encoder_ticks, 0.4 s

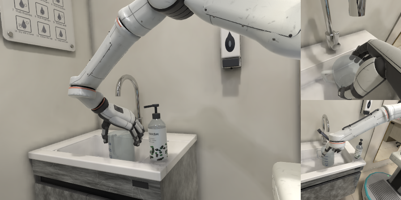R joints 11 51 72 -72 82 138, 718 -317 142, 35 -35 -87, -75 -66 -4, 102, tips 22 6 177, 30 129 178, 6 131 178, -18 125 172, -39 127 155. Torso joints 458. Camera 225 355 350, 45 -89 -6, -89 -45 -6
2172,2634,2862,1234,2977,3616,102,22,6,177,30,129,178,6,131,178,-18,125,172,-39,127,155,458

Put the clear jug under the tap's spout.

2171,2633,2862,1234,2978,3616,109,22,3,177,30,133,178,6,135,178,-18,129,172,-40,130,154,458
